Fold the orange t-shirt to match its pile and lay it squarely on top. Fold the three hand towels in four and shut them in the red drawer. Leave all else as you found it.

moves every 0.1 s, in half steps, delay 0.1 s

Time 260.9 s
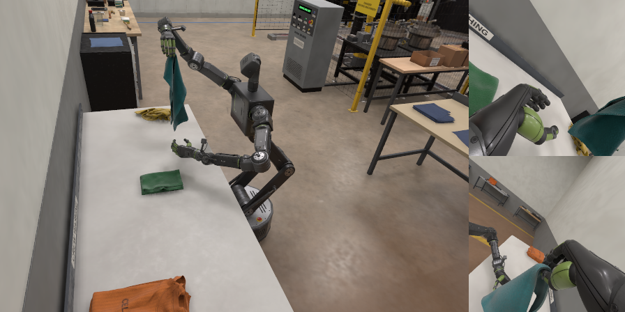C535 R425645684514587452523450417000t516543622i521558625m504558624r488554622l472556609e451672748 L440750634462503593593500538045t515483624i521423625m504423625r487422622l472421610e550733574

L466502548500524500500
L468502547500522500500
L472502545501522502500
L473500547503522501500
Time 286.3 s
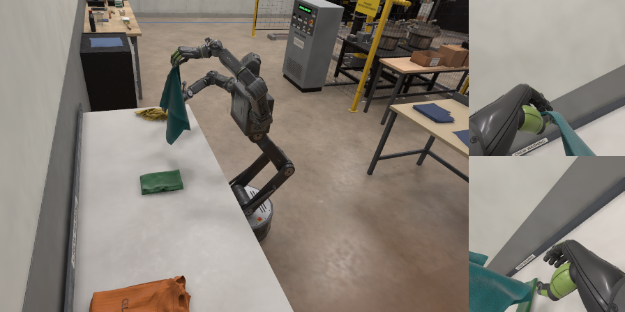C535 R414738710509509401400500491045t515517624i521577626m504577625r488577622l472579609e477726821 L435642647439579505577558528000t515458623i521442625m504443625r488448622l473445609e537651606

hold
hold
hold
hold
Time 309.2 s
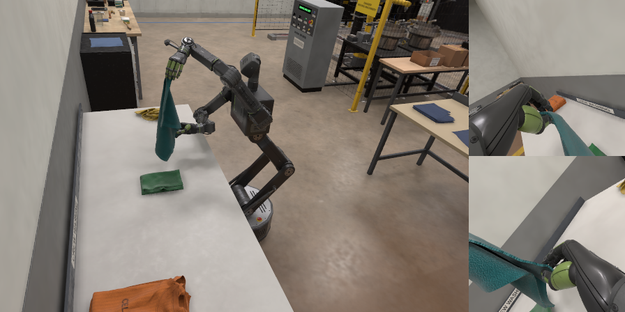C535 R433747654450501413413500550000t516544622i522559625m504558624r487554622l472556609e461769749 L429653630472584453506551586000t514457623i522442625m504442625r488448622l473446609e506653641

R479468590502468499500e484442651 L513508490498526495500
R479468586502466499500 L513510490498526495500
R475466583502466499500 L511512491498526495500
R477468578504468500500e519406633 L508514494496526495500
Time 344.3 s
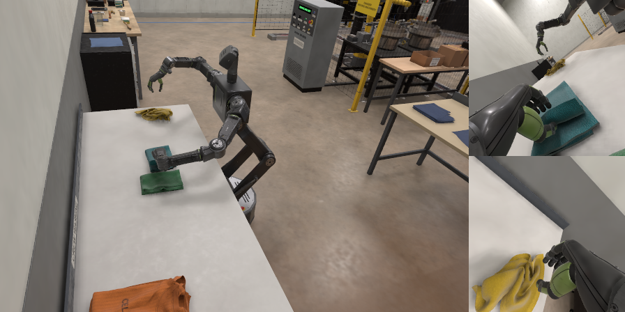C535 R377744785499600500406499466036t515521624i521572625m504572625r487573622l472575609e450712850 L414783630483586547530550419031t515477624i521431625m504431625r487430621l472429609e494741608

L512494473492500497500t500503500
L512490473488500497500t500505500i500495500m500495500r500495500l500495500
L506482484483500496500
L502474499478500494500t500504500i500496500m500496500r500496500l500496500
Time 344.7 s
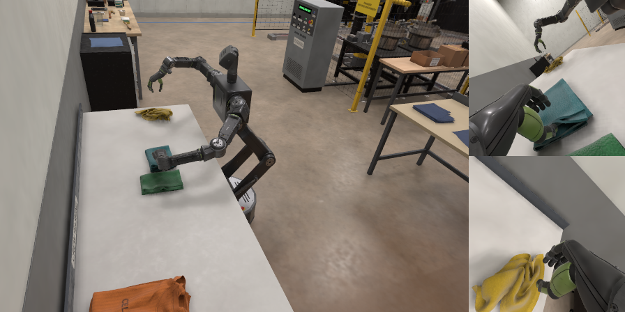C535 R377744785499600500406499466036t515521624i521572625m504572625r487573622l472575609e450712850 L416782624485589542531545416040t515481624i521426625m504425625r487425621l472423609e495739607

L500466509474500492500l500497500
L500460509474500490500t500504500i500496500m500497500r500496500l500496500
L499460512474500492500m500498500e496460491
L498462514474498492500t500504500i500497500m500497500r500497500l500497500
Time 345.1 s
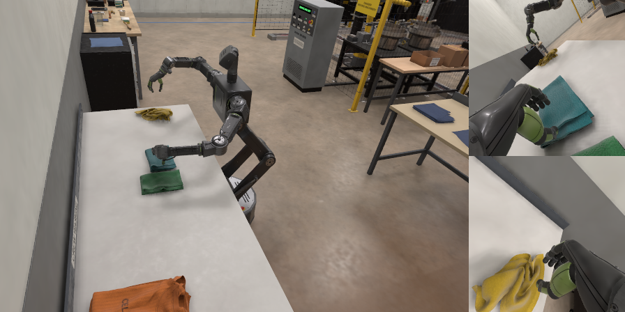C535 R377744785499600500406499466036t515521624i521572625m504572625r487573622l472575609e450712850 L416776624491596525533527409048t515485624i521421625m504421625r487421621l472419609e496733605

L497464519474498492500
L495466524476498491500t500503500i500497500m500497500r500497500l500497500
L494468531477496493500
L495470533477496493500t500502500i500497500m500497500r500498500l500498500
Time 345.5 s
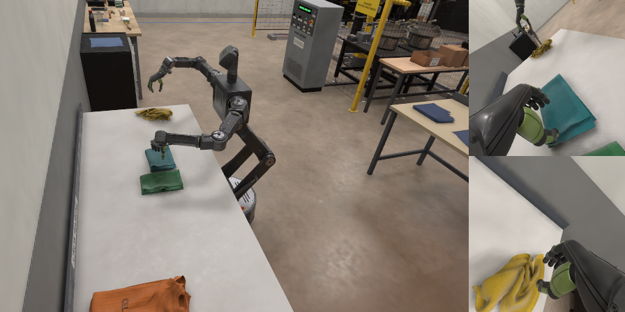C535 R377744785499600500406499466036t515521624i521572625m504572625r487573622l472575609e450712850 L415768627498600507535507407055t515488624i521418625m504418625r487418621l472415609e495725604

L496474530482498493500
L497482523487500495500
L500490511493500499500
hold
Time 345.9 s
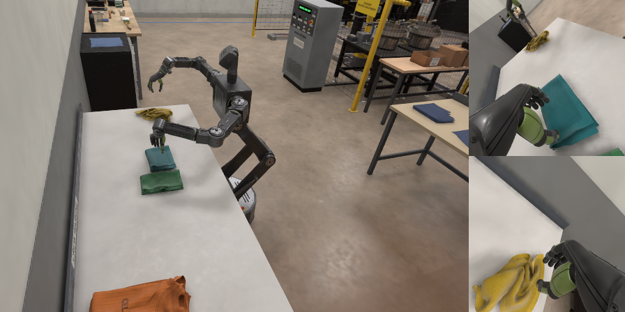C535 R377745785499600500406499466036t515521624i521572625m504572625r487573622l472575609e450712850 L413763633503600493537492407060t515490624i521416625m504416625r487416621l472413609e491721605

hold
L502498499
L500496500500498500500
R503498492 L497494497500494500500
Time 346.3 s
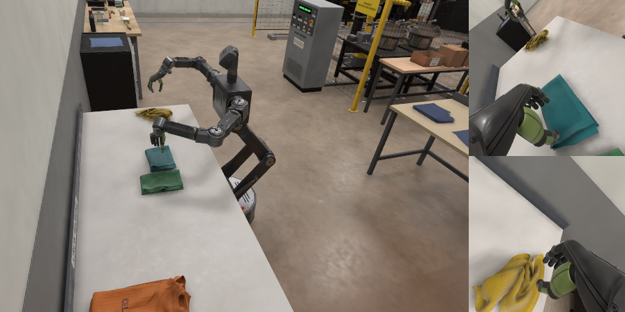C535 R377744785499600500406499466036t515521624i521572625m504572625r487573622l472575609e450712850 L413763633503600492537491408060t514490624i521416625m504415625r487416621l472413609e491721605

R508498483 L495490493503488501500
R512498473 L489486490503478503500
R513496466 L486482489503472503500
R515496460 L484480489503470503500
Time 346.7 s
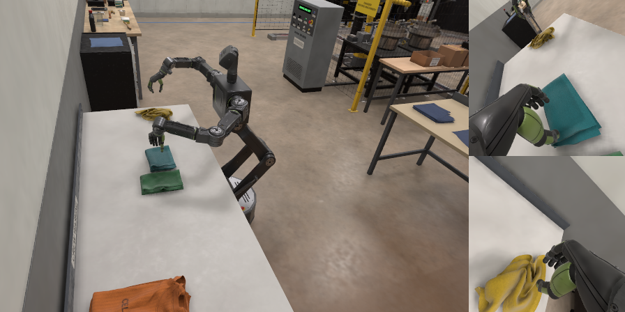C535 R378745782499600500406499466036t515521624i521572625m504572625r487573622l472575609e448712849 L412762632503600493546493411060t515490624i521416625m504415625r487416621l472413609e491720605

R515498460 L484482489502470504500
R517498460 L483482490502470504500e509488496
R515498460 L484484494503470503500e509488496
R516498458 L487484495503470503500
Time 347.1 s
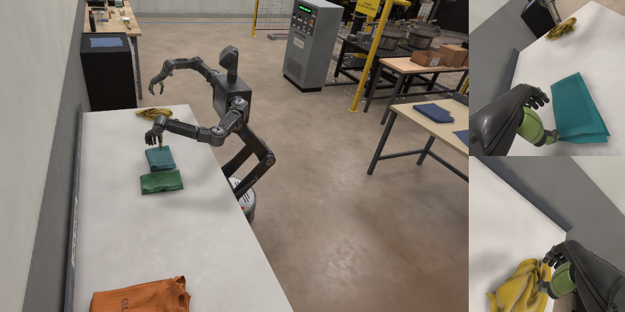C535 R382744773499600500406499466036t515521624i521572625m504572625r487573622l472575609e444712847 L408758630502600496565495424060t515490624i521416625m504415625r487416621l472413609e493719604

R516498458 L487486495503470501500
R516496458 L488484497503470503500
R516498458 L487486499502468504500
R516498458e472490477 L488486499502468504500
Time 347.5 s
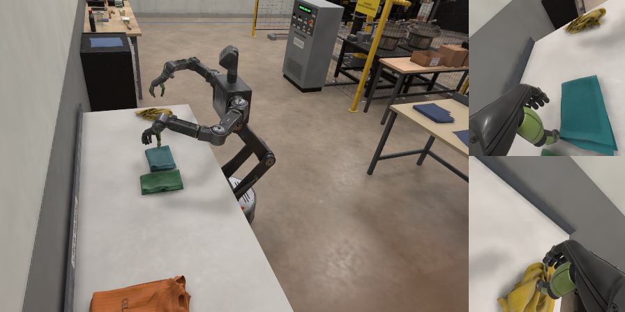C535 R385744764499600500406499466036t515521624i521572625m504572625r487573622l472575609e438711843 L404755629501600499580498440060t515490624i521416625m504415625r487416621l472413609e494717603

R517498455499500498500t500499500i500502500m500501500r500502500l500502500 L489486500503470503500t501498500i500501500r500501500l500502500
R517498455500506500500 L488488503503470501500t501494500i500503500m500501500
R517500455500512500500t500497500i500503500m500502500r500502500l500502500 L488490507500470500500t500497500i500504500m500504500r500503500l500503500
R517500453500516500500m500502500 L485490511498470501500t500494500m500502500
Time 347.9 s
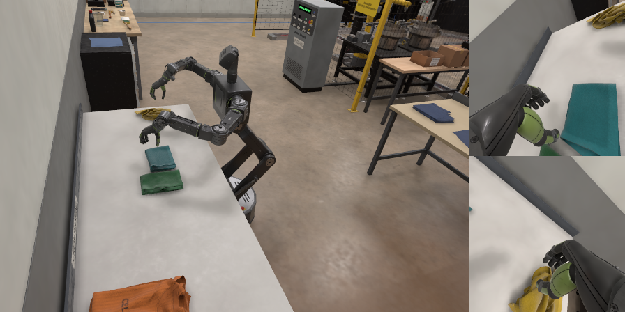C535 R388744755500600500405500468037t515521624i521573625m504573625r487574622l472576609e431709837 L401753629500600501592500461057t515488624i521417625m504416625r487416621l472415609e495716603

R517502453500516500500t500497500i500502500m500503500r500502500l500502500 L484488514498470501500t500499500i500503500m500504500r500503500l500503500e485484506
R518504453500516500500r500502500l500502500 L485490515500470500500t500496500m500501500r500502500e482484508
R520504452500516500500t500497500i500502500m500503500r500503500l500503500 L483490516500468500500t500491499i500505500m500503500r500503500l500503500e478488510
R519504450500514500500t500498500 L482492519500468500500t500498500i500501500m500501500e477486512
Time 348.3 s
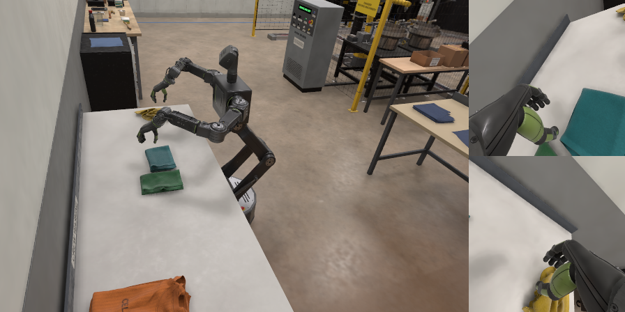C535 R392745745500600500402500479043t515518624i521576625m504576625r487576622l472578609e423708827 L397751632500600500598500483049t515484624i521420625m504419625r487420621l472418609e493713604

R518504451500514500500t500498500i500502500r500502500l500502500e464490439 L481490521501470502500t500493499i500505500m500503500r500503500l500502500e473486514
R515504460500512500500 L487494519500476500500t500504500i500501500m500503500
R511498471500508500500 L490490513500482500500
R510504487 L497498508
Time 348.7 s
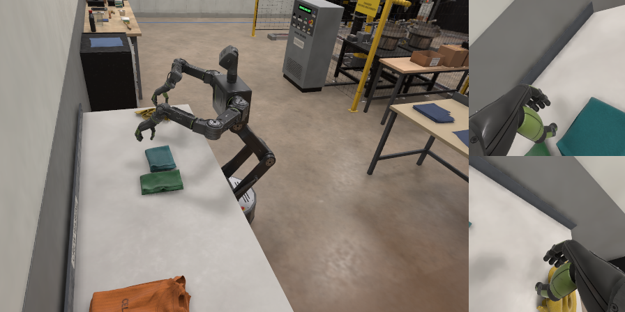C535 R395746735499600500401499490047t515516624i521578625m504578625r487578622l472580609e416706814 L393749635500600500600500504040t515478624i521425625m504422625r487423621l472421609e487710607

R505500498500502500500
R503498501
hold
hold
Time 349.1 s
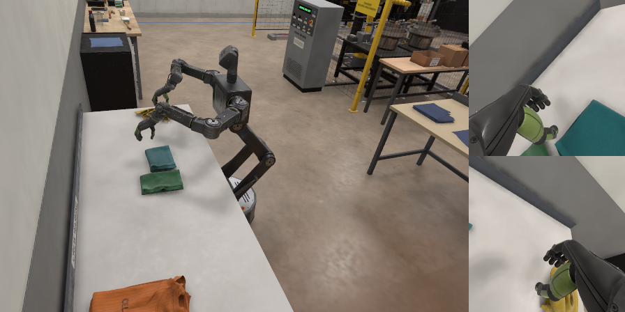C535 R396747733500600500400500492047t515516624i521578625m504578626r487579622l472581609e414706812 L392749636500600500600500508044t515483624i521424625m504423625r487423621l472421609e486710607

hold
R501498502
hold
hold
R501498502
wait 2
B500499497
B501497490
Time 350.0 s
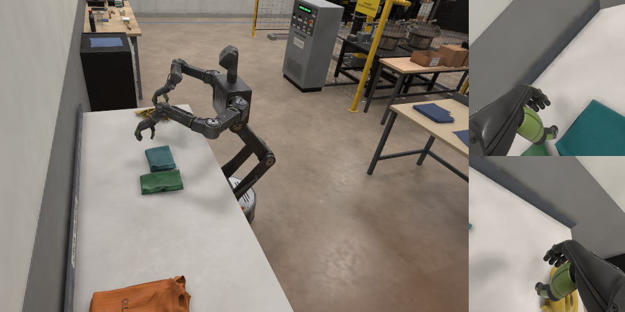C535 R396747733500600500400500492047t515516624i521578625m504578626r487579622l472581609e414706812 L392749636500600500600500508044t515483624i521424625m504423625r487423621l472421609e486710607

B502493479
B504489468
B505485457
B505482448
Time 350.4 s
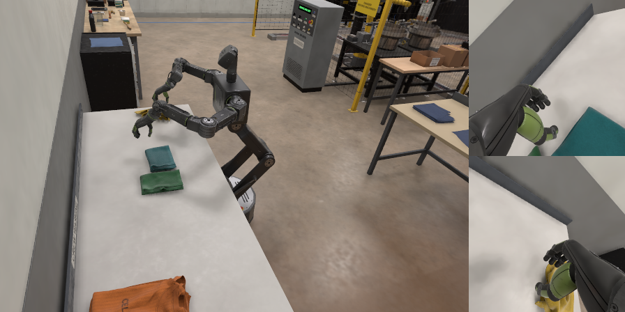C535 R395747742500600500400500497047t515516624i521578625m504578626r487579622l472581609e418706820 L386749645500600501600500502044t515483624i521424625m504423625r487423621l472421609e477710611

B505480440
B506478433
B507476427
B507474424
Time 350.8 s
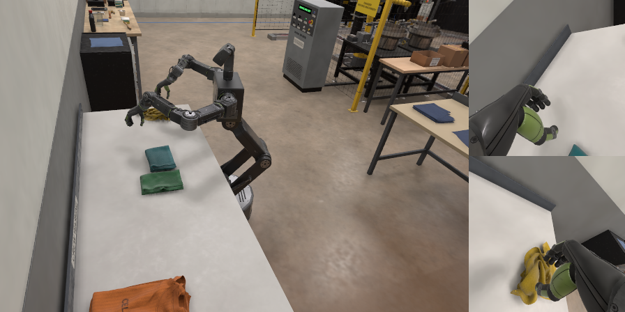C535 R393747771500600500401500515047t515516624i521578625m504578626r487579622l472581609e430706843 L367749677500600500599500485044t515483624i521424625m504423625r487423621l472421609e452710627

B507473422
B507473421
B507474422
B507475424
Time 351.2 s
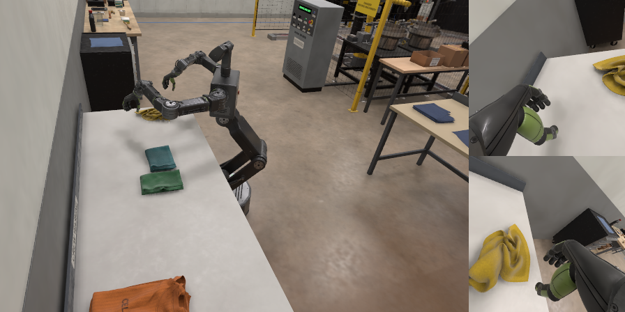C535 R398747803500600500406500535047t515516624i521578625m504578626r487579622l472581609e451706870 L353749717500600500594500465044t515483624i521424625m504423625r487423621l472421609e423710655

R504498498 B506476430
B506478435
B505481443
B505484451
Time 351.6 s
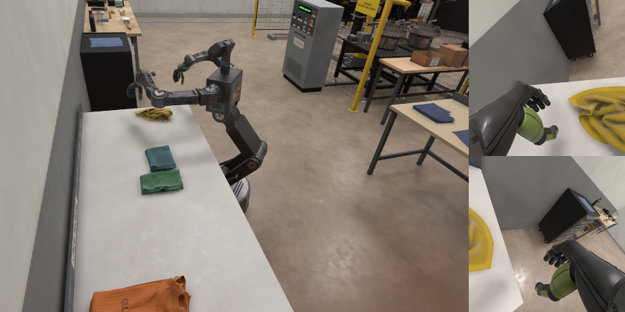C535 R412747840500600500417500557047t515516624i521578625m504578626r487579622l472581609e477706889 L348749767500600500582500443044t515483624i521424625m504423625r487423621l472421609e403710685

B504487461
B503491471
B502494482
hold
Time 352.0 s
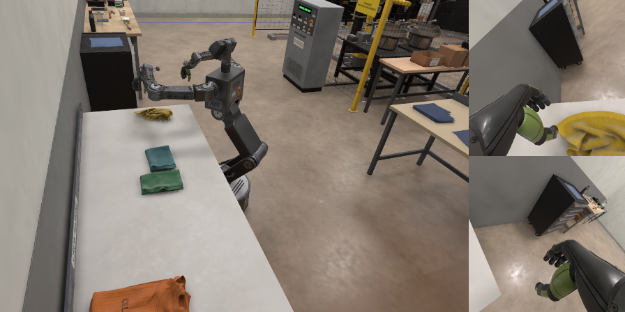C535 R423747857500600500425500566047t515516624i521578625m504578626r487579622l472581609e493706898 L350749793500600500575500433044t515483624i521424625m504423625r487423621l472421609e394710704

hold
hold
hold
hold
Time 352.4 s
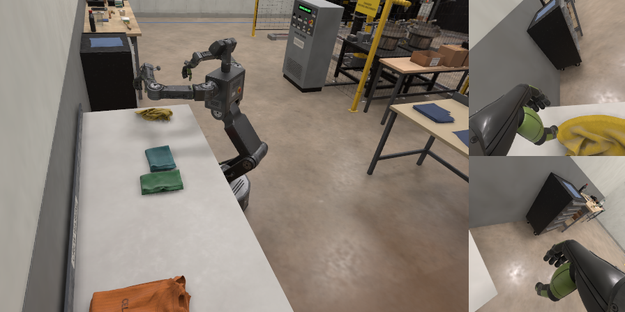C535 R424747858500600500426500567047t515516624i521578625m504578626r487579622l472581609e494706898 L351749795500600500574500433044t515483624i521424625m504423625r487423621l472421609e394710706

hold
R494502487500504500500 L500500496
R484506470500508500500 L500504489
R475512452500514500500 L496510482
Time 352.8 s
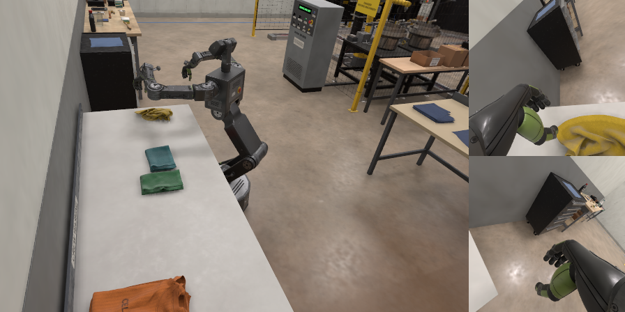C535 R424747858500600500426500568047t515516624i521578625m504578626r487579622l472581609e493706898 L351749795500600500574500433044t515483624i521424625m504423625r487423621l472421609e394710706

R465516441500518500500e419488459 L492514477
R462516434497520499500e416468447 L491514475499500498500
R462514434497520499500e422458442 L495514478
R465516435500520500500e425458435 L497514477497498499500
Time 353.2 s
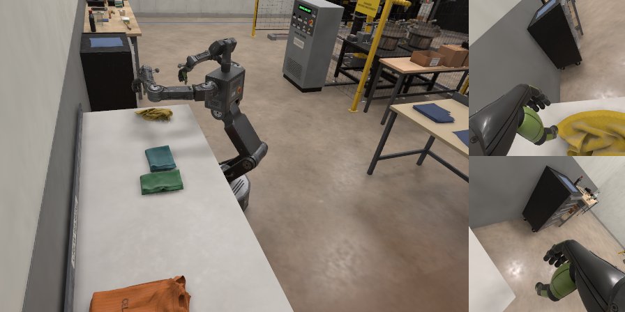C535 R417751846501600499436501576047t515516624i521578625m504578626r487579622l472581609e477703890 L349752790501600500574499433044t515483624i521424625m504423625r487423621l472421609e394711703

R466516437500520500500e433458431 L497512477
R464516439498520501500e438468429 L496512480
R464514439498520501500e441490430 L496514480
R464516439498520501500e443510431 L496514480
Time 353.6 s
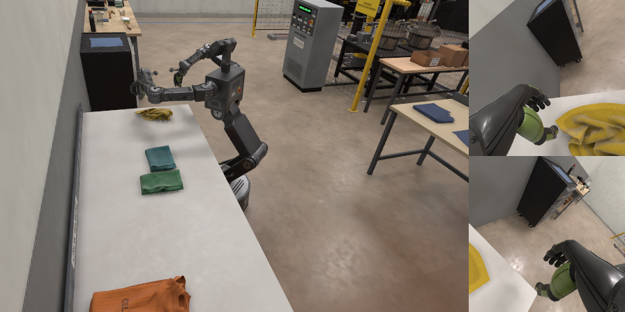C535 R410754833501600499447501584047t515516624i521578625m504578625r487579622l472581609e462695875 L348755786501600499574498433044t515483624i521424625m504423625r487423621l472421609e395713700

R464518437498520501500e447516429 L496514480
R466516437499518498500 L495514478499500498500
R466516437500518500500 L495512478
R464518437498520501500e461534426 L496512480
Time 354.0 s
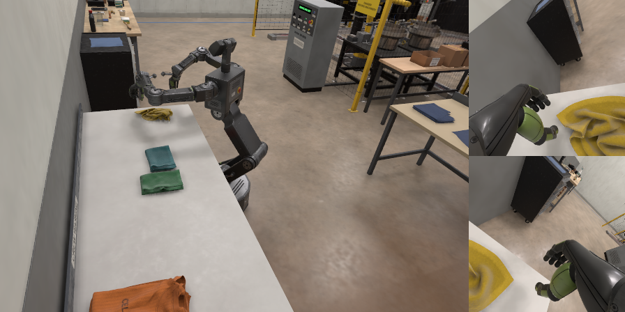C535 R400759818501600498461502592047t515516624i521578625m504578626r487579622l472581609e451697859 L346760781502600498574498433044t515483624i521424625m504423625r487423621l472421609e397714697

R465516441498520501500e464538424 L496512480498498501500
R475512452498516501500e477524438 L497510484
R483508466498510501500 L498506490
R493504484
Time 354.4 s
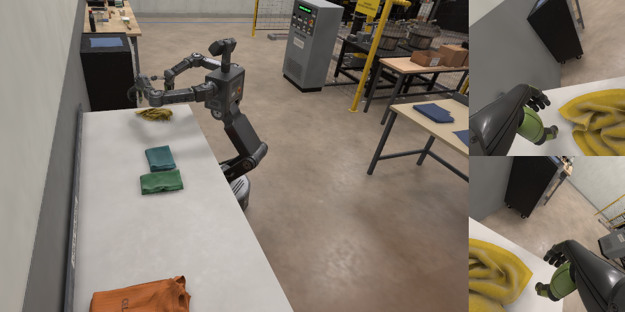C535 R393763805501600497475503597047t515516624i521578625m504578625r487579622l472581609e444703843 L344763776502600498575497434044t515483624i521424625m504423625r487423621l472421609e398715694

R500498496500502500500
hold
hold
R503498501
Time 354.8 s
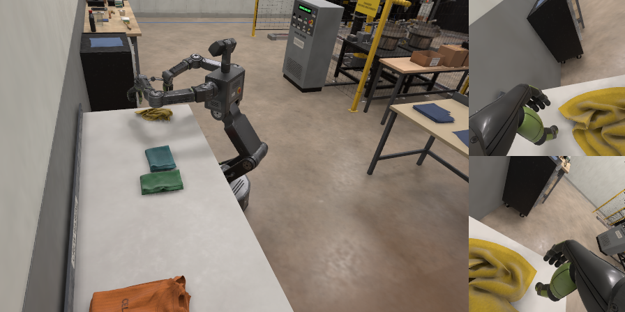C535 R392763802501600497477503597047t515516624i521578625m504578625r487579622l472581609e443704840 L344763776502600498575497434044t515483624i521424625m504423625r487423621l472421609e398716694

hold
hold
L504496500
R503498501
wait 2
R503508503 L498494501499498498500
R502518505 L491492500499494498500
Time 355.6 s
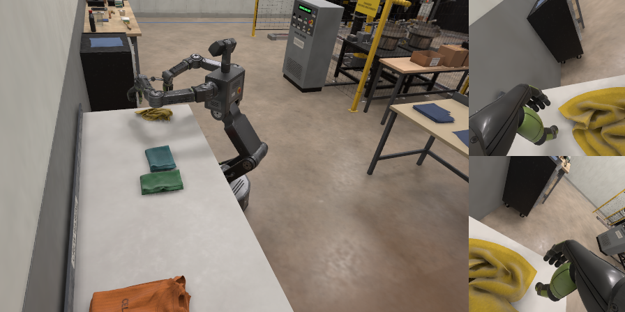C535 R392763803501600497477503597047t515516624i521578625m504578625r487579622l472581609e443704840 L344763776502600498575497434044t515483624i521424625m504423625r487423621l472421609e398716694

R502530510498502501500e499528507 L487488499500492500500
R502538510498504501500e500542509 L484486498501490502500
R502542510498504501500e496544502 L485486500501488502500
R501542508500504500500 L487488499500488500500
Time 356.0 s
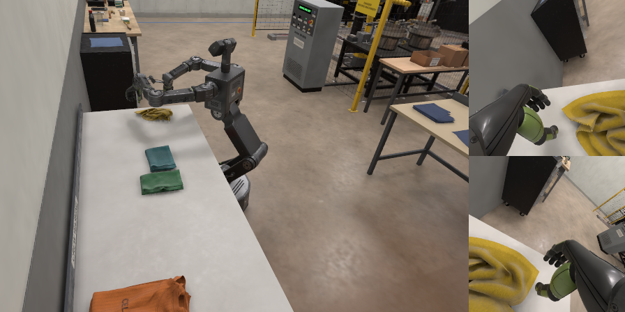C535 R391770804501600496478504598047t515516624i521578625m504578625r487579622l472581609e443710841 L341761775503600498579497438044t515483624i521424625m504423625r487423621l472421609e397715695

R503542507500504500500e498542496 L490488498500488500500
R504544505498504501500e503550501 L493492499498488501500
R503544503 L497494499498492501500
R502542504 L501494502500494500500
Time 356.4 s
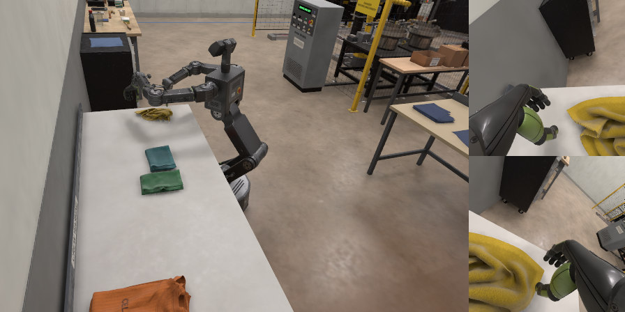C535 R391779805501600495481505598047t515516624i521578625m504578625r487579622l472581609e443719842 L338760775503600498584496446044t515483624i521424625m504423625r487423621l472421609e397714697

R503544501e500536491
R502540499e503542492
R504532500e504538494
R503522501e501518493
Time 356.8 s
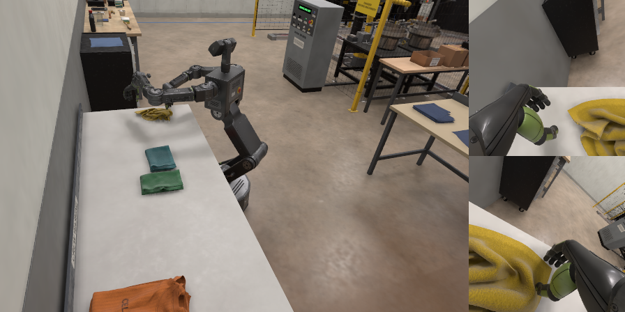C535 R391789805501600495481505598047t515516624i521578625m504578625r487579622l472581609e444727841 L338760775503600498585496448044t515483624i521424625m504423625r487423621l472421609e396714697

R503512503500502500500e499508492
R504510500
Ri499502500
Rm500502500
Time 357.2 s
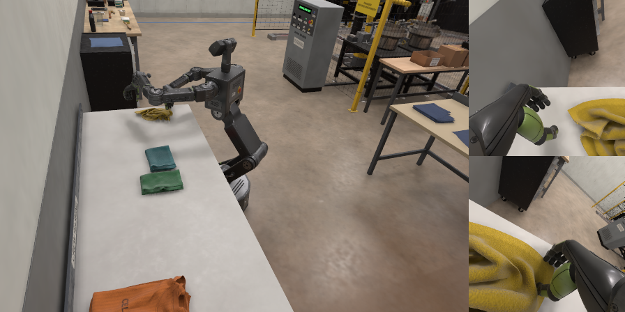C535 R391791806500600496482504598046t515515624i521577625m504577625r487579622l472581609e444729840 L338759775503600498585496448044t515483624i521424625m504423625r487423621l472421609e396714697

Rm500502501
Ri500503501m501503501
Rt500504500i500500501m500501501r500494500l500494500
Rt501510499i500497500m500499500
R505510498t501517497i500492499m500496500
Rt502522495i500488498m500494499r500497500l500497500
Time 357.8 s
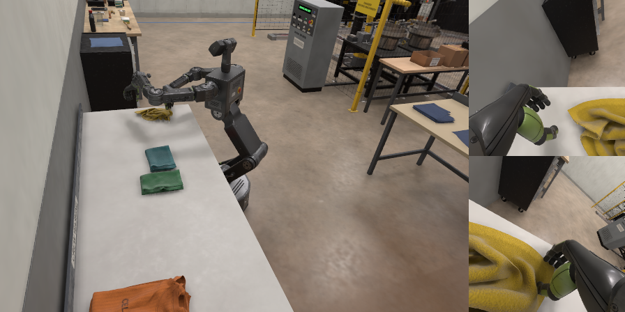C535 R391791806500600496482504598043t515519624i521576625m504577625r487574622l472576609e444729840 L338759775503600498585496448044t515483624i521424625m504423625r487423621l472421609e396714697

R506508493t501518496i500488499m500493500r500497500l500497500
Ri500491499m500494500r500495500l500496500
R506506493t500506499i500493499m500494500r500495500l500495500
Rt500501500i500496500r500494500l501494500
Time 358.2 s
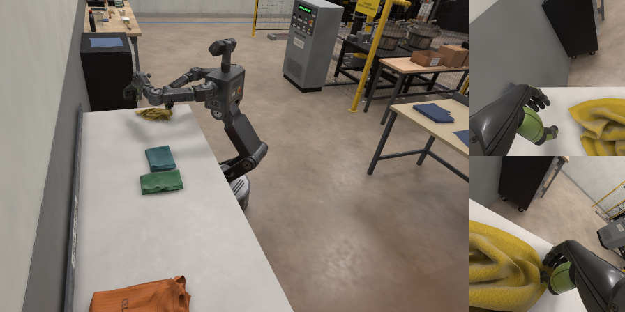C535 R391791805501600496482504598012t516540620i521565623m504569624r487570622l472572609e444729840 L338760775503600498585496448044t515483624i521424625m504423625r487423621l472421609e396714697

Rr500495500l501495500
R505506496t500498501i500499501m500499501r500496500l500496500
R505506496496500500500t500502500i500497500m500498501
R507506495r500498500l500498500
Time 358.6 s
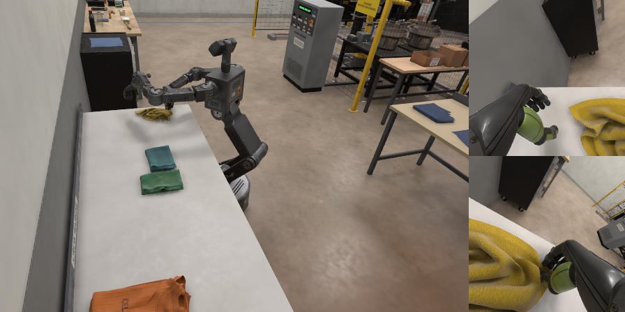C535 R391791805501600496482504598009t516540621i521562624m504565624r487563622l473566609e444729840 L338759775503600498585496448044t515483624i521424625m504423625r487423621l472421609e396714697

R507506495t501509497i499493498m500496499r500498500l500498500
Rm500496499r500498500l500498500
R505506496t501510496i499493498r500498500l500498500
R505506496m500497500
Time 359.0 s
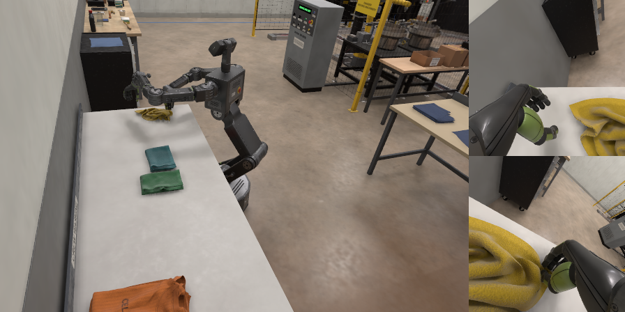C535 R391791804500600494482506598005t516541621i521560623m504563624r487561622l472563609e444729840 L338759775503600498585496448044t515483624i521424625m504423625r487423621l472421609e396714697

Rt501510497i500493499m500497500
R507506495m501496499r500499500l500499500
Rt501511496i500492498l500498500
Rt501512496i500491498m500495499r500498500
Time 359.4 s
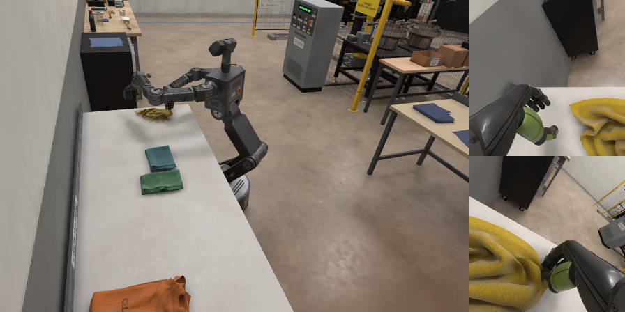C535 R392791803500600494483506598004t516542621i520560624m504562624r487560622l472562609e444729839 L338759775503600498585496448044t515483624i521424625m504423625r487423621l472421609e396714697

R505508496i500491497r500498500l500498500
R507508495497498497500t501512495r500498500
R507508495t501513495i500490497m500494499r500498500l500498500
hold
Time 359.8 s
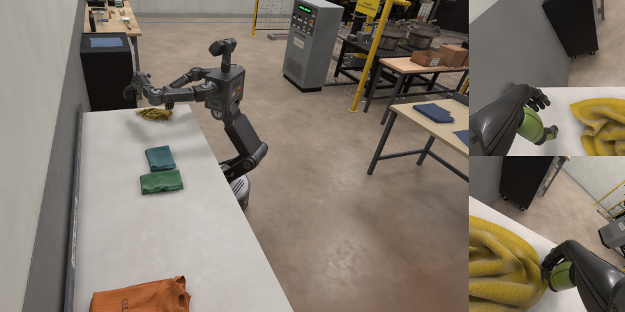C535 R392791803501600494482506598003t516542622i521560624m504561624r487558622l472559609e444729839 L338759775503600498585496448044t515483624i521424625m504423625r487423621l472421609e396714697

hold
Ri499489497m501494498r500499500l500499500
Rt501514494
Rr500499500
Ri499489496m500494498r500499500l500499500
Rt501515494
Rr500499500
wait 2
R505502498502496499500
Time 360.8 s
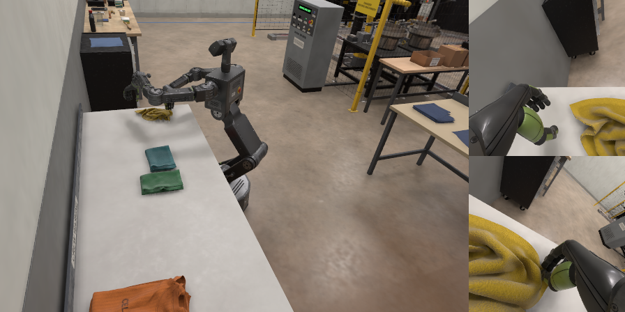C535 R392791803501600494482506598002t516542622i520559625m504559625r487555622l472557609e444729839 L338759775503600498585496448044t515483624i521424625m504423625r487423621l472421609e396714697

R505496498504490500500
R505488498505486502500
R504480498507482501500m501494498r500499500l501499500
R504476498507478501500i500488496e500496504
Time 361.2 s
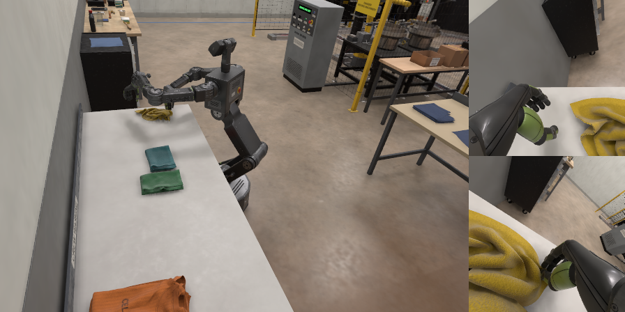C535 R392790802501600496476504597001t516542622i520559625m504558625r487554622l472556609e444728840 L338760775503600498585496448044t515483624i521424625m504423625r487423621l472421609e396714697

R504474500508478503500t501515493e502500510
R504478500506478504500
R502478499503478503500m500496498
R504480498503478501500
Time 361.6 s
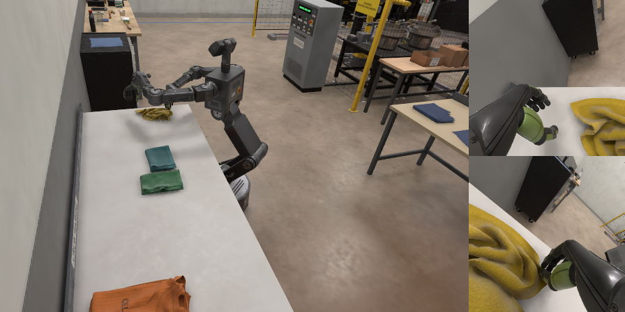C535 R392785802499600502459497591000t517543622i521559625m504556624r487554622l473556609e444727842 L338759775503600498585496448044t515483624i521424625m504423625r487423621l472421609e396714697

R506482499503478503500t500515494
R505484498503478503500e504496514
R505486498503480503500i499487496r500499500l500499500e506508513
R505490498503484501500e504508509
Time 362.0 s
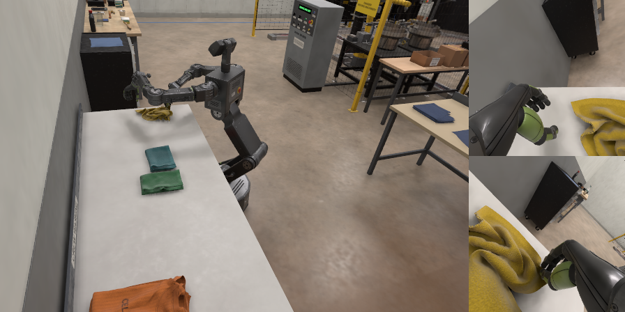C535 R393781802497600504444495583000t517543622i521559625m504556624r487553622l473555609e445724845 L338759775503600498585496448044t515483624i521424625m504423625r487423621l472421609e396714697

R504492500503488501500t500515493m500495498
R503494501503492501500t500516493i500486495r500499500l500499500
hold
hold
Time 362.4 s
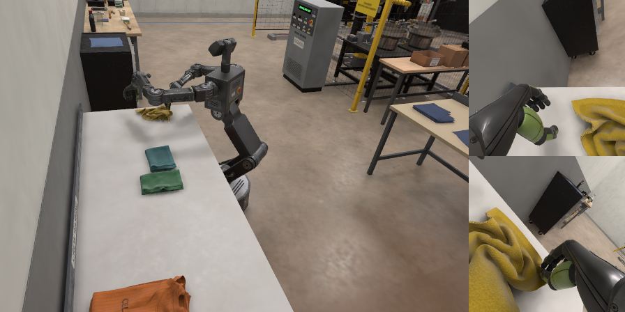C535 R393780802496600506438493578000t517543622i521558626m504556624r487552622l473554609e445725847 L338759775503600498585496448044t515483624i521424625m504423625r487423621l472421609e396714697

hold
L507504510500502500500
L511514519500504500500i500499500
L517524528500508500500
L518530531500510500500m500499500r500499500l500499500
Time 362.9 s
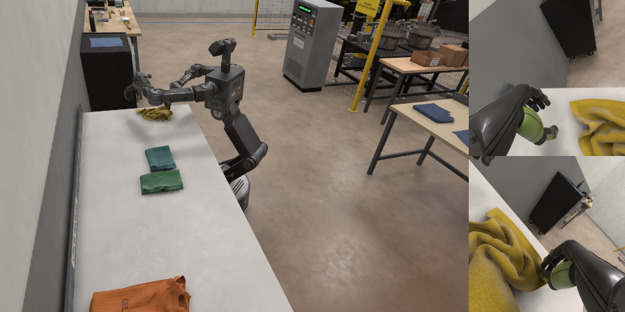C535 R393781802496600506438493578000t517543622i521558626m504556624r487552622l473554609e445725847 L339762777503600498584496446044t515483624i521424625m504423625r487423621l472421609e396715698

L519536533498510501500
L516538532498510501500t500501500
L515540528500510500500
L513540525500510500500i500499500e498512514
